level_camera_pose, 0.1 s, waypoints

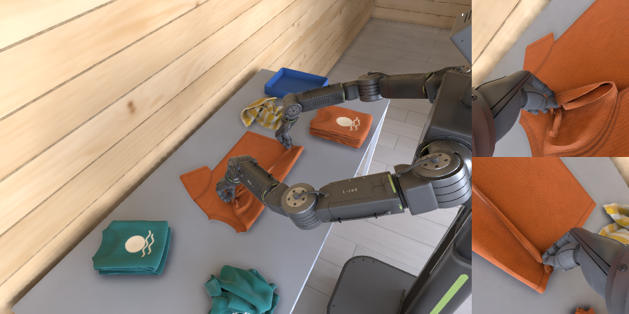R 176 959 1081, 43 87 -25, -75 50 44, 0, tips 13 37 105, 18 42 106, 4 43 106, -11 39 103, -23 40 91. L -64 958 817, 18 98 -11, 84 -21 -50, 0, tips 14 -36 106, 19 -47 107, 2 -40 105, -11 -38 103, -23 -40 92. Base. Camera 981, -3 68 73, 100 5 0
R544740520543587475425550544000t500500500i500500500m500500500r500500500l500500500 L484740454518598489584479450000t500500500i500500500m500500500r500500500l500500500 B500500500

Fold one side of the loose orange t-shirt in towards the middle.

R543739521543587475425550544000t500493499i500510500m499511499r499516500l498516502 L483739455t499507498i499494498m501484500r499481500l499482501
